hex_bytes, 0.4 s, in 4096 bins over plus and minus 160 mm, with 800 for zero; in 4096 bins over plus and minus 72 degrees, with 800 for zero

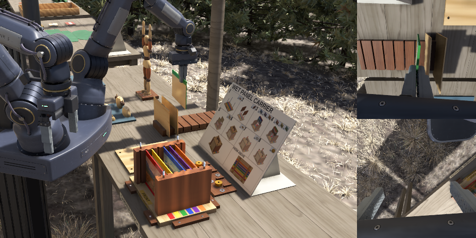R -280 488 962, 0 100 0, 27 0 96, 110. L 31 596 1745, 1 100 0, -94 1 -34, 2. Base. Camera 1629, 1 41 91, 100 -2 0

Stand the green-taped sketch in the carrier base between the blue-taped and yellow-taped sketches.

8027FB801800800800000BA39D25FE803812B65FFF800800800
